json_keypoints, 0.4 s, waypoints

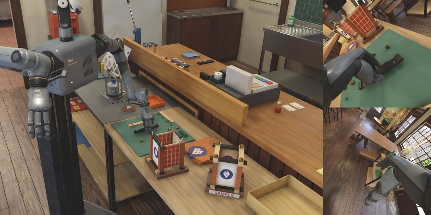R 417 -503 555, 0 -1 -100, 64 -77 0, 96, tips 17 -13 122, 29 106 123, 6 107 125, -18 107 121. L 253 417 47, 0 0 -100, -84 54 0, 19, tips 17 -29 123, 25 -66 125, 6 -65 125, -13 -41 58. Base. Camera 1273 -1203 1149, -44 78 -45, 87 50 2
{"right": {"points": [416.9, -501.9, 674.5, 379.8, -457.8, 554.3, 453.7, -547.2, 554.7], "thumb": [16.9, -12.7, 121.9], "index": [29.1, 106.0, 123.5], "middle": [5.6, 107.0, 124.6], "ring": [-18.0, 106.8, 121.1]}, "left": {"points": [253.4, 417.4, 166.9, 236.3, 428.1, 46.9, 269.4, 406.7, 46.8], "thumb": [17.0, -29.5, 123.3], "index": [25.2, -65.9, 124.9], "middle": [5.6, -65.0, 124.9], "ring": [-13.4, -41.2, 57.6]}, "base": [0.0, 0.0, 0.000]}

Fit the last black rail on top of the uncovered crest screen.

{"right": {"points": [417.6, -501.1, 675.3, 380.5, -457.3, 555.0, 454.4, -546.7, 555.6]}, "left": {"points": [289.6, 392.6, 236.9, 278.6, 397.5, 116.8, 301.6, 387.7, 116.9], "thumb": [17.9, -40.1, 120.4], "index": [25.2, -60.9, 123.9], "middle": [5.6, -59.0, 122.8], "ring": [-13.3, -41.5, 57.4]}}
